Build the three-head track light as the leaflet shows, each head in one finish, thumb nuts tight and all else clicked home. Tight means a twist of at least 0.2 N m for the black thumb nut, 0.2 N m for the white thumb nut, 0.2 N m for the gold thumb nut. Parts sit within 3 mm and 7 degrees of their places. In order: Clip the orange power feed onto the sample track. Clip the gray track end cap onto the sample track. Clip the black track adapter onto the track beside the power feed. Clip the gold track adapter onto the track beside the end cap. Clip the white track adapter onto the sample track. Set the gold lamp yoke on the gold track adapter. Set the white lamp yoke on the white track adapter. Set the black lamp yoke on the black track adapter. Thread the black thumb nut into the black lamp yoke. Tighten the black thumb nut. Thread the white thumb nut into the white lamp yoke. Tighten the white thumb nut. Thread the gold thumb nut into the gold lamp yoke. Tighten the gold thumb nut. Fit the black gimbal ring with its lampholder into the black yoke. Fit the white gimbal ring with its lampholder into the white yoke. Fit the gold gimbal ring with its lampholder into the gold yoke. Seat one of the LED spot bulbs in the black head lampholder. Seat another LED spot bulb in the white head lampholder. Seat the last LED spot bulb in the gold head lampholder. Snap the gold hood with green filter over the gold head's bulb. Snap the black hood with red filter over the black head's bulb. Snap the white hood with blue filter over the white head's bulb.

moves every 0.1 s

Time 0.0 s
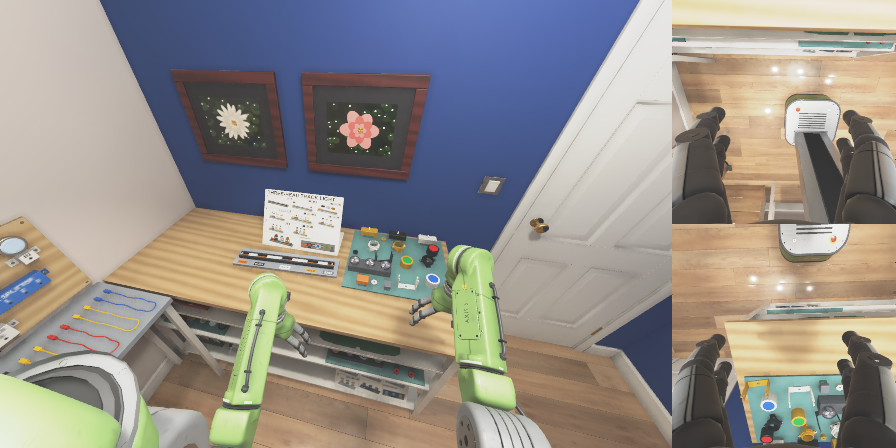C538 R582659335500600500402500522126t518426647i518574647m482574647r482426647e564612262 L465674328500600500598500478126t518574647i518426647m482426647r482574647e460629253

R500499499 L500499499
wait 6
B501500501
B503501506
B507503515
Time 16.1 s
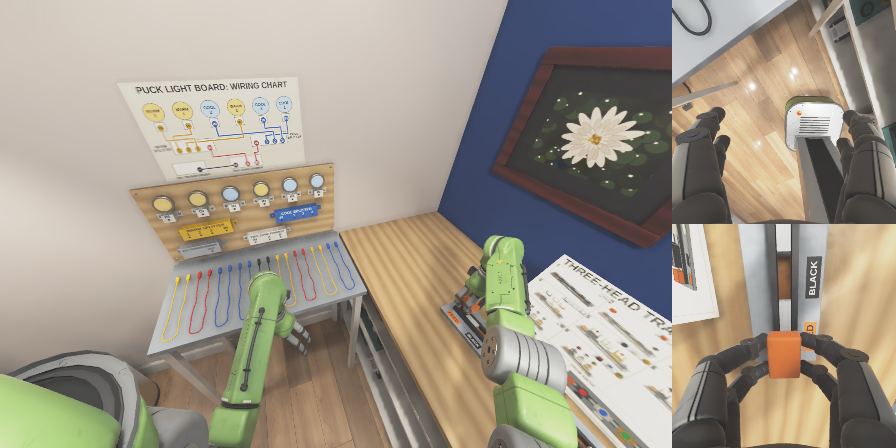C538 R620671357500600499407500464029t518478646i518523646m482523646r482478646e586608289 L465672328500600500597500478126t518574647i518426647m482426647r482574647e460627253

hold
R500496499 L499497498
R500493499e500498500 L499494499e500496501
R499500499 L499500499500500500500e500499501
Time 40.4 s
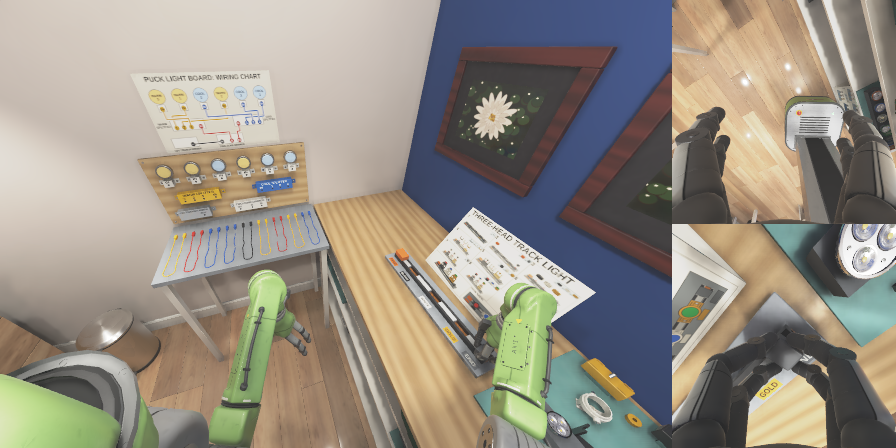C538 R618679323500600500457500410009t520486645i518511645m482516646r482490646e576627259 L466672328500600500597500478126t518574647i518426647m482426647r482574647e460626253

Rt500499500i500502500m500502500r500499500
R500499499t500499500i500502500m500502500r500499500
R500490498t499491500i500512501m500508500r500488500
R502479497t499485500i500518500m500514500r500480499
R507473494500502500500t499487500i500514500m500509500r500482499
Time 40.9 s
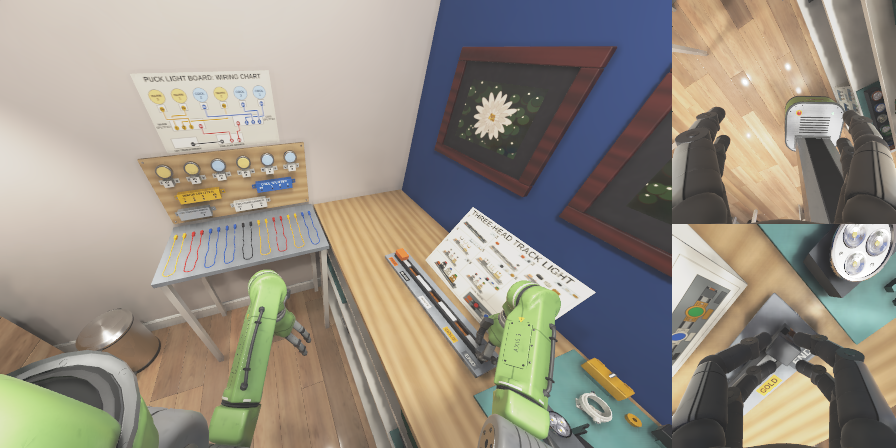C538 R618675323499600500457500410029t519476646i518521646m482524646r482479646e576625259 L465672328500600500597500478126t518574647i518426647m482426647r482574647e460626253

R514474490500505500500t499496501i500507500r500492500
R526481483501507499500i500501501r500499501
R537487477501509499500
R544492472501511500500
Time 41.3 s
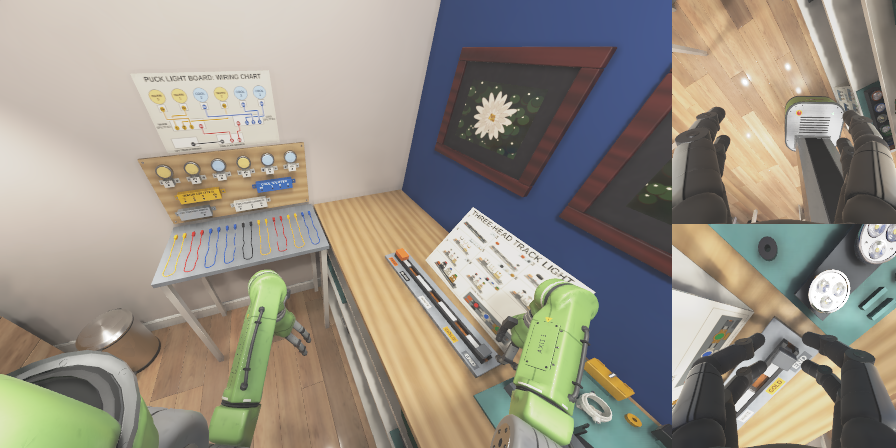C538 R628666316500600502449501414040t518472646i518528647m482528646r482471647e580621258 L466672328500600500597500478126t518574647i518426647m482426647r482574647e460626253

R546495471500512499500r500501500
R546497470500512499500
R546497471501512498500
R545497471501513498500
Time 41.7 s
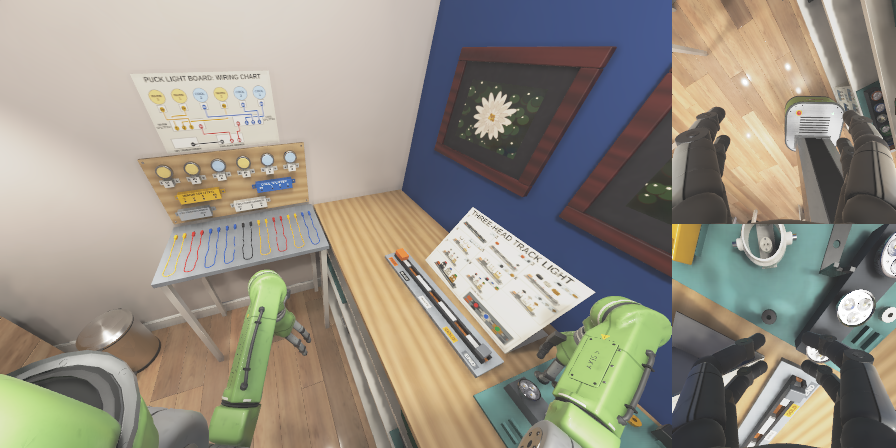C538 R648665304501600503434503425040t518472646i518528647m482528646r482472647e589620255 L465672328500600500597500478126t518574647i518426647m482426647r482574647e460626253

R545497470501514498500
R545497470501514498500
R545497470501514498500
R545497471501513498500
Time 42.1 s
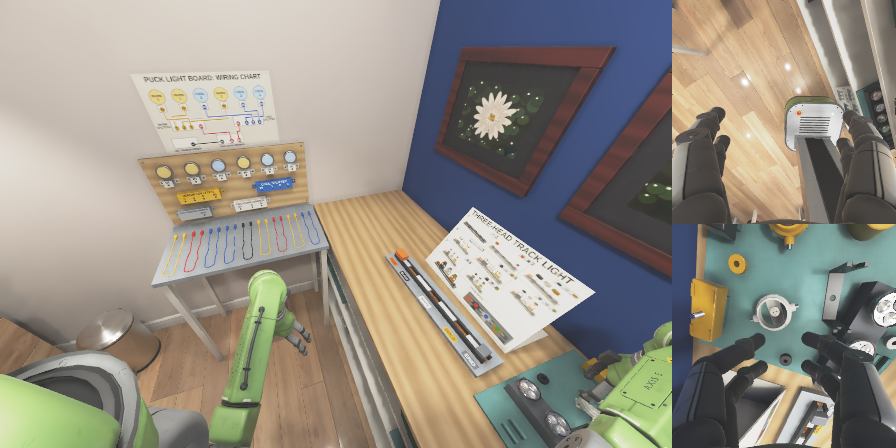C538 R667664292503600504420505440040t518472646i518528647m482528646r482472647e599618253 L465672328500600500597500478126t518574647i518426647m482426647r482574647e460626253

R546496471501513497500
R545497471500513497500
R544497471500513498500
R544497472501511498500
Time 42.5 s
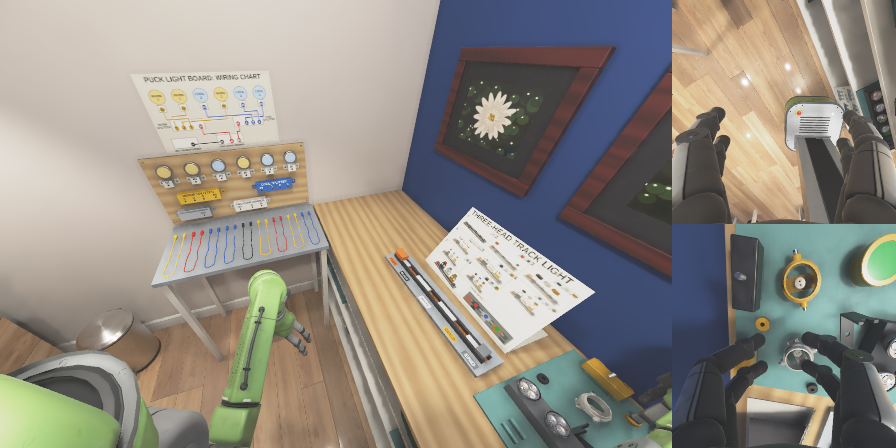C538 R687664280505600503411506456040t518472646i518528647m482528646r482472647e612613250 L465672328500600500597500478126t518574647i518426647m482426647r482574647e460626253

R542498474501510497500
R536500477500509497500
R530500481500507498500
R523501485500505498500
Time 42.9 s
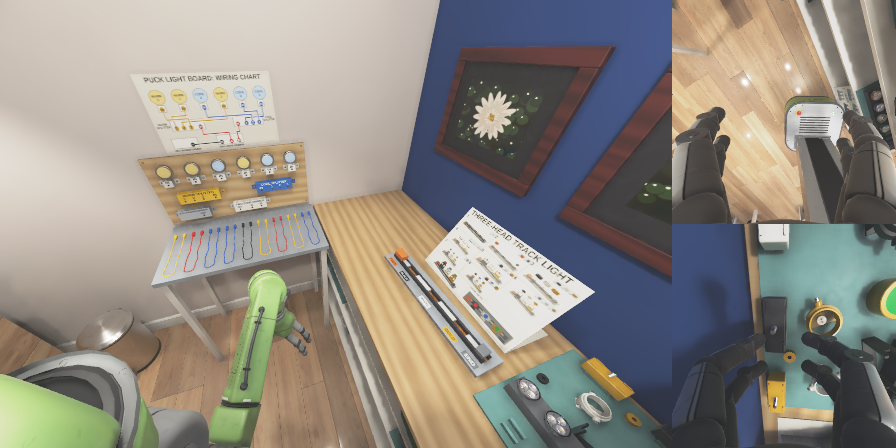C538 R702664270507600503406508467040t518472646i518528647m482528646r482472647e623605248 L465672328500600500597500478126t518574647i518426647m482426647r482574647e459626253

R516502490500503498500
R507502494
hold
R499499500
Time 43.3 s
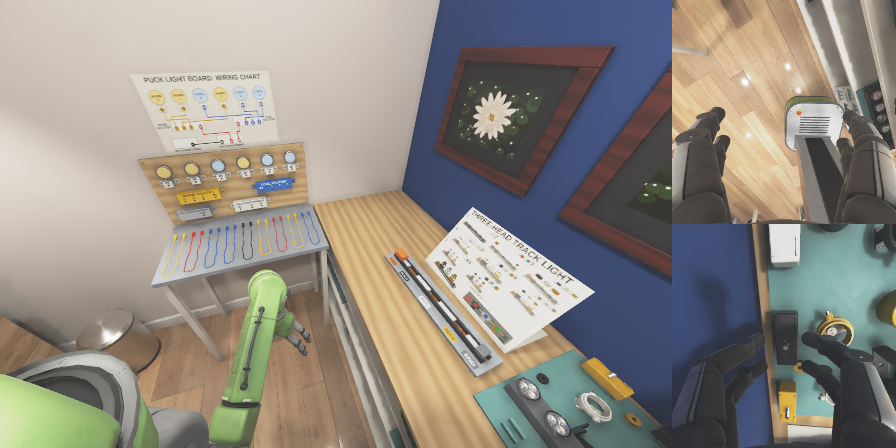C538 R707665267508600503405509470040t518472646i518528647m482528646r482472647e627602247 L465672328500600500597500477126t518574647i518426647m482426647r482574647e459627253

hold
hold
R499505500
R500511500501500499500
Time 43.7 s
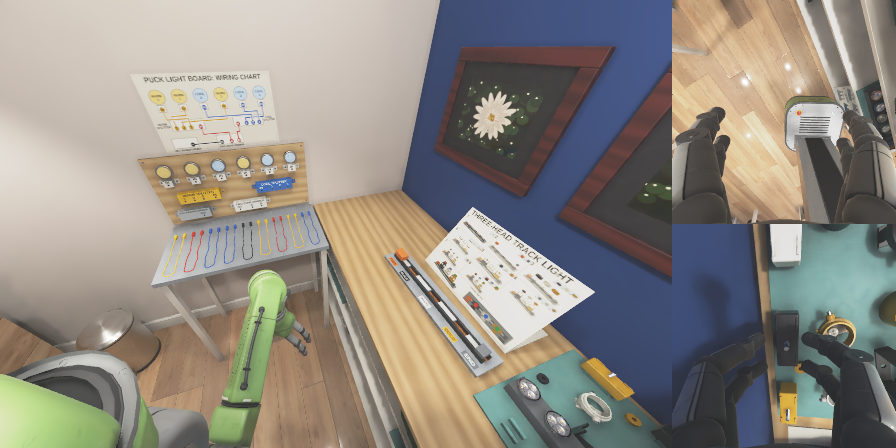C538 R707667267509600503405509470040t518472646i518528647m482528646r482472647e627603247 L465672328500600500597500478126t518574647i518426647m482426647r482574647e460627253

R499517501
R499519500
R498523500
R498523500
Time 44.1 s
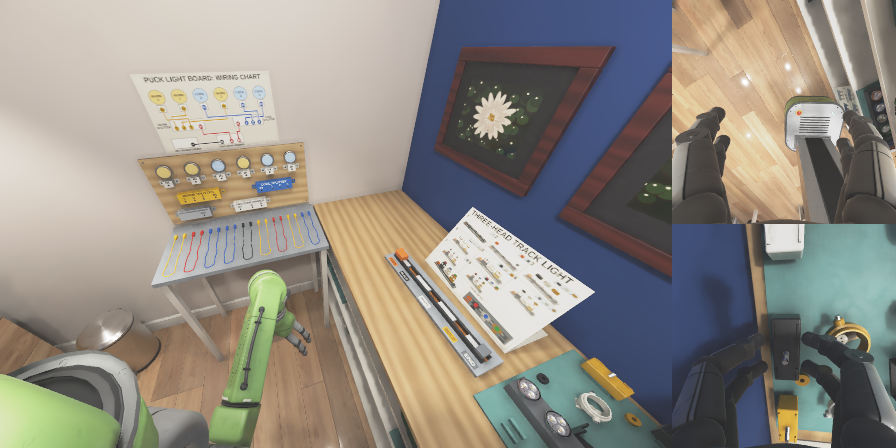C538 R707676268509600503405509470040t518472646i518528647m482528646r482472647e627605247 L465672328500600500597500478126t518574647i518426647m482426647r482574647e459627253

R498517500
R499509500
hold
hold
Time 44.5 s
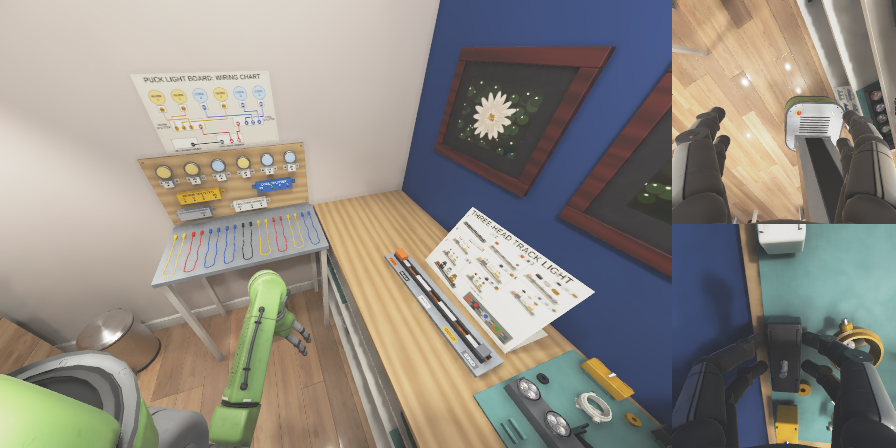C538 R707679268509600503405510470040t518472646i518528647m482528646r482472647e627605247 L465672328500600500597500478126t518574647i518426647m482426647r482574647e459627253

hold
Rt500505500i500495500m500496500r500505500
hold
Rt500505500i500495500m500496501r500505500
Rt500499500i500500499m500501501r500505500
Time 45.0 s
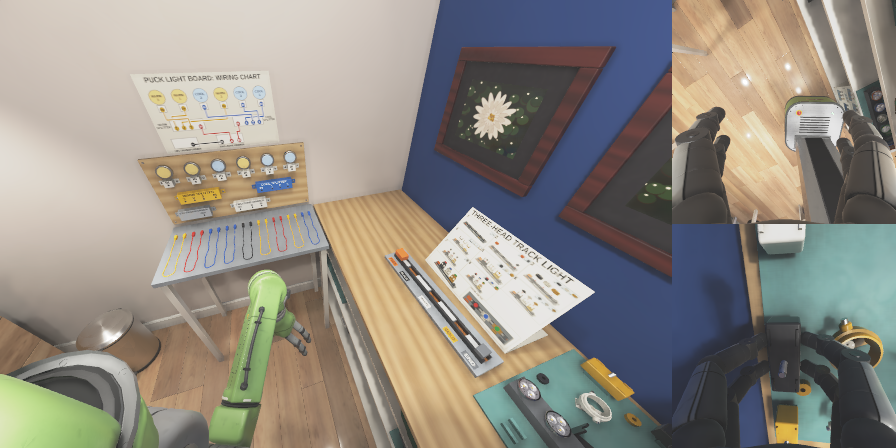C538 R707679268509600503405510470034t518475647i518526647m482526647r482476647e627606247 L465672328500600500597500478126t518574647i518426647m482426647r482574647e459627253

Rt500506498i500491497m500492498r500508498
Rt500519493i500471489m500473489r500526489
Rt500531486i500457477m500458478r500541477
Rt500533483i500453472m500454473r500546472
Rm500455474
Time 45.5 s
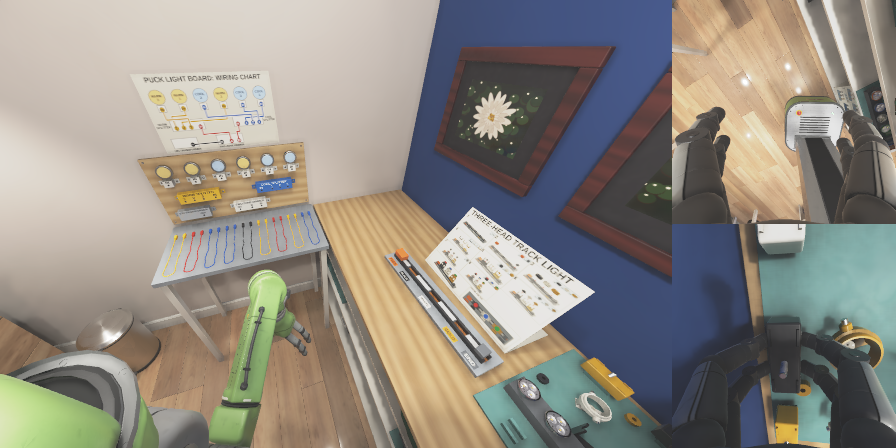C538 R707680268509600503405510470029t518479646i518524646m482524646r482479646e627606247 L465672328500600500597500478126t518574647i518426647m482426647r482574647e459627253

Rr500544473
hold
hold
R499488499
R498477500
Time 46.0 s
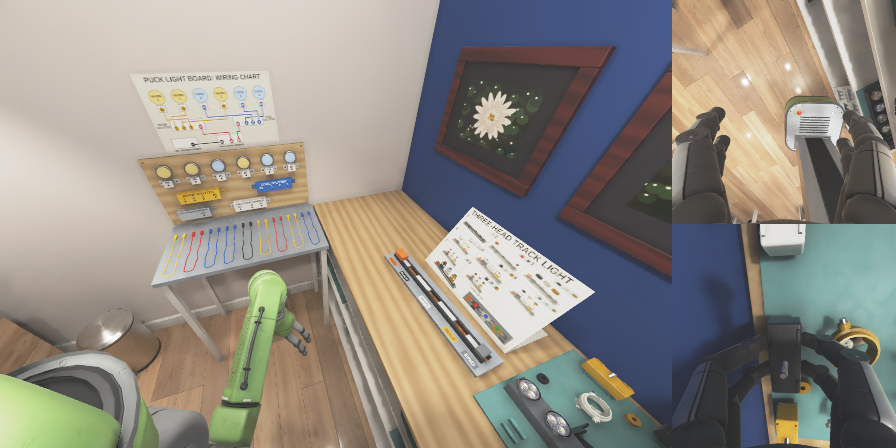C538 R707677267509599503405510470029t518479646i518524646m482524646r482479646e627606247 L465672328500600500597500478126t518574647i518426647m482426647r482574647e459627253

R497467502
R493463505
R485464512
R477469520
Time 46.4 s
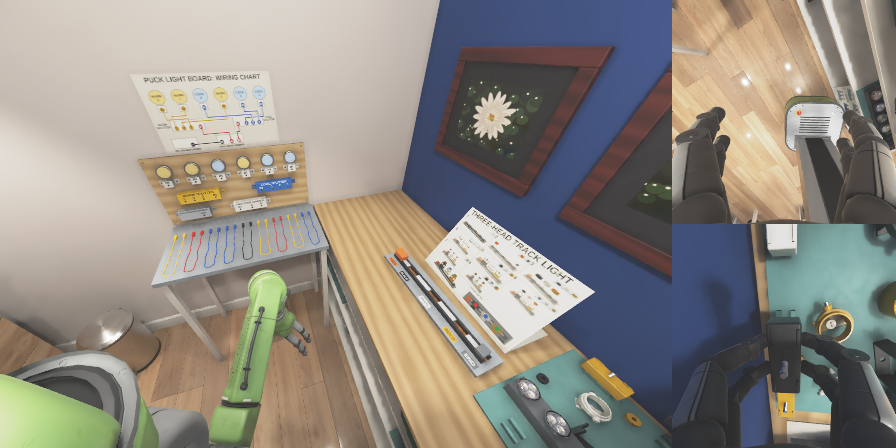C538 R704663271510599504405511470029t518479645i518524646m482524646r482479646e624606248 L465672329500600500597500478126t518574647i518426647m482426647r482574647e459627254

R469474528
R463477534499499501500
R460478536
R460478536e479498515 Le500501500
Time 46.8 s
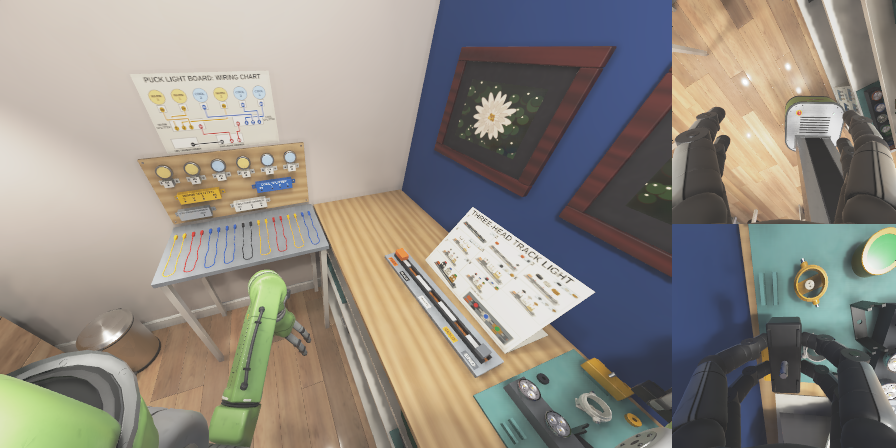C538 R689654285510599503405510469029t518479645i518524646m482524646r482479646e615609253 L465672328500600500597500478126t518574647i518426647m482426647r482574647e459627253

R460478536
R460478536
R460479536
R460479536500499501500
